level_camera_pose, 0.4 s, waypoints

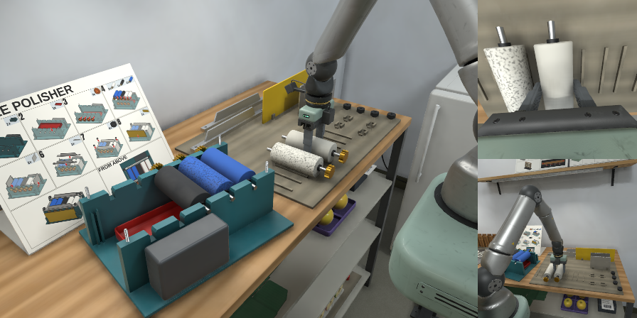R 203 538 965, 0 100 0, 61 0 79, 55. Base. Camera 1408, 0 52 86, 100 0 0
R551634491500600500561500579055 B500500500

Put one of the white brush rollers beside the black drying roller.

R545616485506600495543501590045
